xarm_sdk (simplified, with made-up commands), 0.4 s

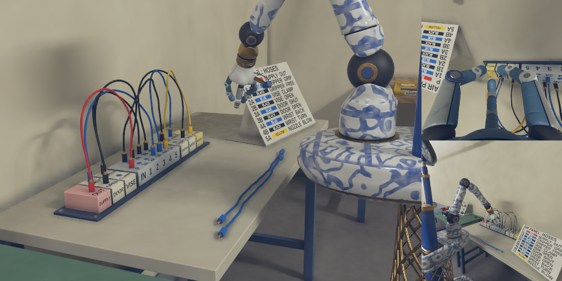R 459 -246 218, 27 -41 -87, 78 62 -5, 24, tips 0 -19 147, 17 10 147, -18 10 147. Base. Camera 110 1279 530, 27 -92 -27, -96 -27 -3
arm.set_servo_cartesian([458.6, -246.4, 217.8, -176.7, 29.2, 129.9])
arm.set_gripper_position(141)
arm.move_thumb(0.0, -19.3, 146.5)
arm.move_index(16.9, 10.3, 146.6)
arm.move_middle(-17.5, 10.3, 146.7)
base.move(0.0, 0.0, 0.0)

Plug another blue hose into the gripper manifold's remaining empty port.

arm.set_servo_cartesian([407.1, -275.1, 208.1, -159.5, 25.5, 147.6])
arm.move_thumb(0.0, -19.4, 146.5)
arm.move_index(16.8, 10.3, 146.6)
arm.move_middle(-17.4, 10.2, 146.7)
